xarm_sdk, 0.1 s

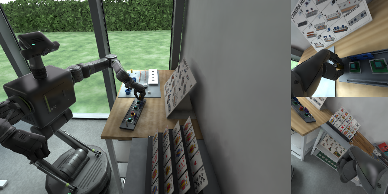R 343 -307 167, -1 0 -100, 94 33 0, 0, tips 21 44 80, 17 48 125, 6 43 74, -10 40 66, -22 39 59. L 475 357 29, 2 2 -100, -86 -51 -3, 8, tips 15 -35 124, 24 -58 125, 6 -57 125, -10 -43 56, -22 -42 51. Base. Camera 837 -506 654, -29 78 -55, 94 33 -3
right.set_servo_cartesian([343.3, -306.7, 167.2, -179.7, -0.3, 109.2])
right.set_gripper_position(0)
right.move_thumb(21.2, 44.0, 80.3)
right.move_index(17.2, 47.9, 124.5)
right.move_middle(6.1, 43.2, 74.3)
right.move_ring(-10.1, 40.0, 65.9)
right.move_little(-22.1, 39.0, 59.4)
left.set_servo_cartesian([474.6, 356.8, 29.4, -178.4, 0.3, -59.2])
left.set_gripper_position(74)
left.move_thumb(14.8, -34.5, 124.1)
left.move_index(23.7, -58.4, 125.2)
left.move_middle(5.8, -57.3, 125.3)
left.move_ring(-10.1, -43.1, 55.6)
left.move_little(-21.9, -41.6, 50.6)
base.move(0.0, 0.0, 0.0)

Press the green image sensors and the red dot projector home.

right.set_servo_cartesian([343.4, -306.5, 167.1, -179.7, -0.3, 109.2])
right.move_thumb(21.0, 44.3, 80.2)
right.move_index(17.0, 47.9, 124.9)
right.move_middle(6.0, 43.0, 74.5)
right.move_ring(-10.0, 39.9, 66.3)
right.move_little(-22.2, 38.6, 59.4)
left.set_servo_cartesian([474.8, 356.9, 30.0, -178.4, 0.3, -59.2])
left.set_gripper_position(0)
left.move_thumb(17.3, -49.3, 119.1)
left.move_index(21.3, -47.8, 120.8)
left.move_middle(5.8, -53.0, 123.5)
left.move_ring(-10.4, -42.5, 55.8)
left.move_little(-21.4, -41.3, 50.8)
